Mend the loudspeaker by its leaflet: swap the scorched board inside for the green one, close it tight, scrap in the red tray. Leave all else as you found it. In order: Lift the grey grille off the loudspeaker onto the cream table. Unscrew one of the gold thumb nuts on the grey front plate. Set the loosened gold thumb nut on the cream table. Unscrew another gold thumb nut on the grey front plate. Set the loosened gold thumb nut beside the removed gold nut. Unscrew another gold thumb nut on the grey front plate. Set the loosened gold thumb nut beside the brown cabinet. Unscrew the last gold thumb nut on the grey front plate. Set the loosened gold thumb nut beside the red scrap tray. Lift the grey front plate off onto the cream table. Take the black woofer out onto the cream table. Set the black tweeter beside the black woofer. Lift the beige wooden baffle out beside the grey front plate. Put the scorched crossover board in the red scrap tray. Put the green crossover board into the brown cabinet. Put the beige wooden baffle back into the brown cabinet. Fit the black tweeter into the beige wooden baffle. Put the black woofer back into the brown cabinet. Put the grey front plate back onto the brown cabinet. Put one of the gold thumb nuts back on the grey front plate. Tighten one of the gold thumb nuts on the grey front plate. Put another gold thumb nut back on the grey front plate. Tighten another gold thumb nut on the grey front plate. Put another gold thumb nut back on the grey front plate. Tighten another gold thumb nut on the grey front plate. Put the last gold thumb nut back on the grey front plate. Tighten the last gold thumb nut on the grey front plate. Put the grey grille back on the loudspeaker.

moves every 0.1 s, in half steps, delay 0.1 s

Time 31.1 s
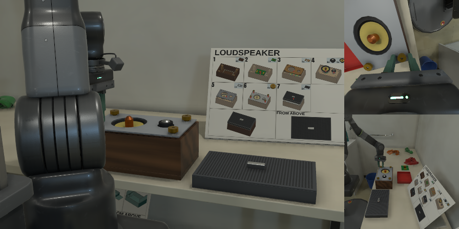C515 R450570481500600499431499428034e449443419

R501500498501564498500
R501500498502524501500
hold
R501498498500500500466
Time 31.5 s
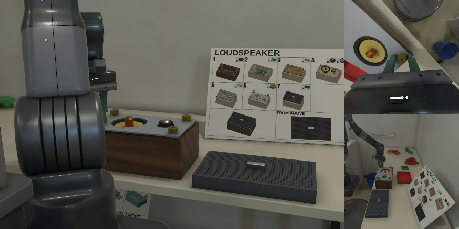C515 R450570481500600500413500451034e449443419

hold
hold
hold
hold
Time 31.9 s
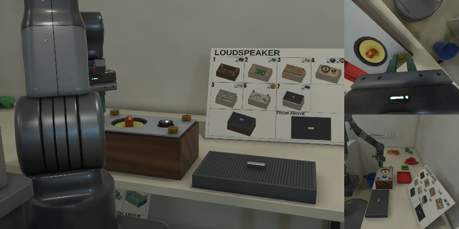C515 R450570481500600500413500451024e449443419

hold
R500498500500454500500
R500498500500408500500
R500500500500390500500
R500500500500390500500
